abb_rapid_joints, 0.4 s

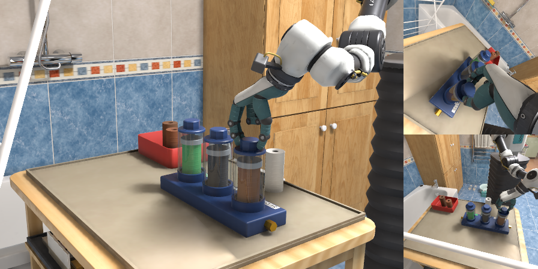R joints 50 -5 44 -39 -104 101, 579 -291 987, 0 0 -100, -24 -97 0, 35, tips 15 21 124, 24 71 125, 6 71 125, -10 40 66, -22 39 60. Torso joints 447. Base. Camera 1429 112 1244, -83 -50 -25, -52 85 0
MoveAbsJ [50.5,-4.7,44.2,-39.3,-104.1,101.3], vmax, fine, tool0;
g_MoveTo 35.4;
Set_thumb [15.0,20.7,124.1];
Set_index [23.9,71.2,125.2];
Set_middle [6.1,70.9,125.4];
Set_ring [-10.0,40.2,65.8];
Set_little [-21.6,39.5,59.5];
Set_torso [446.6];
Set_base [0.0,0.0,0.0];

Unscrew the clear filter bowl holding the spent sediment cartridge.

MoveAbsJ [48.3,-4.8,48.3,-40.1,-102.7,96.1], vmax, fine, tool0;
g_MoveTo 0.8;
Set_thumb [18.0,51.4,113.8];
Set_index [22.0,55.1,120.4];
Set_middle [5.6,54.6,119.0];
Set_ring [-10.0,40.2,63.8];
Set_little [-20.6,39.5,57.5];
Set_base [-0.1,0.1,0.0];
